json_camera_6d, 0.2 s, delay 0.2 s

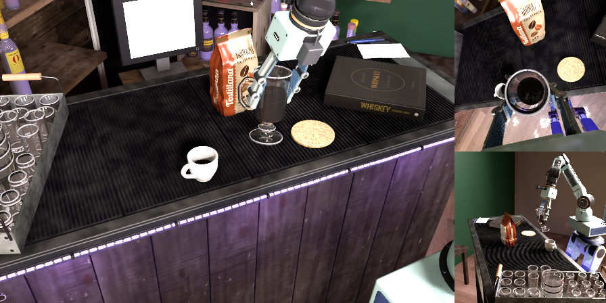R 85 -110 933, -25 59 77, 88 -18 43, 65. Camera 687, -1 -77 -64
{"arm": {"position": [0.085, -0.110, 0.933], "rotation": [-0.390, -0.790, 0.473, 0.885, -0.180, 0.430], "gripper": 0.065}}

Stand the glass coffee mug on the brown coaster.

{"arm": {"position": [0.156, -0.128, 0.988], "rotation": [-0.394, -0.835, 0.383, 0.899, -0.264, 0.348], "gripper": 0.055}}
